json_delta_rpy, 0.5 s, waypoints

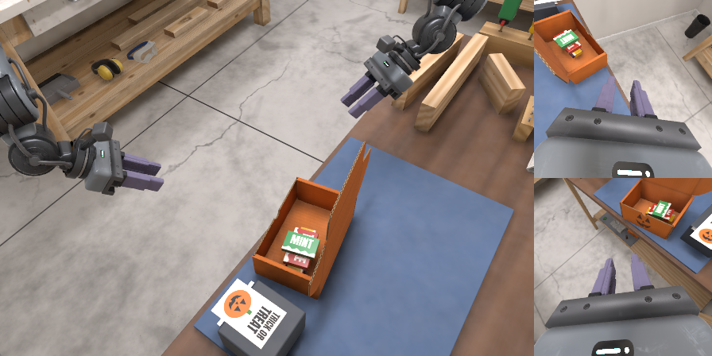R 473 -84 1003, -31 69 -66, 91 41 0, 30. L 249 297 1003, 31 -69 -66, -91 -41 0, 30. Base. Camera 931 222 1596, -62 -11 -78, -11 99 -5

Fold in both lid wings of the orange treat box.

{"right": {"position": {"x": 0.8, "y": 0.2, "z": -0.7}, "rotation": {"roll": 0.0, "pitch": -0.1, "yaw": -0.1}}, "left": {"position": {"x": 1.8, "y": 0.4, "z": 0.0}, "rotation": {"roll": 0.0, "pitch": -0.1, "yaw": 0.0}}, "base": {"forward": 108.6, "left": -67.8, "turn_left": 18.1}}
